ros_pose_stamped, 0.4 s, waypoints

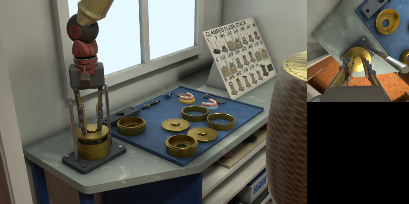R 618 307 109, 1 0 -100, -56 -83 -1, 29. Base. Camera -200 819 568, 68 -63 -38, -69 -73 -3
pose: {position: {x: 0.6176, y: 0.3068, z: 0.1093}, orientation: {x: -0.957, y: 0.291, z: -0.003, w: 0.003}}
gripper: {position: 0.0294}
base: {forward: 0.0000, left: 0.0000, turn_left: 0.000}

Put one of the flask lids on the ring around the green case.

pose: {position: {x: 0.6161, y: 0.3066, z: 0.1036}, orientation: {x: -0.957, y: 0.290, z: -0.002, w: 0.001}}
gripper: {position: 0.0000}
base: {forward: 0.0003, left: -0.0004, turn_left: 0.000}
